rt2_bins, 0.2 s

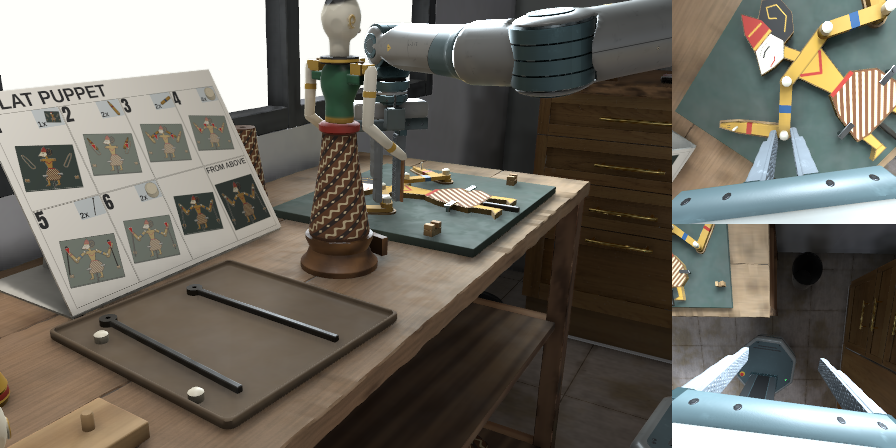R 416 -112 286, 0 0 -100, 0 -100 0, 128. L 651 483 49, 0 0 -100, -59 -80 0, 24. Base. Camera -30 1415 365, 62 -72 -31, -76 -65 0

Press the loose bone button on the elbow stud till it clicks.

0 128 128 128 128 128 128 0 128 128 128 128 128 128 207 128 128 128
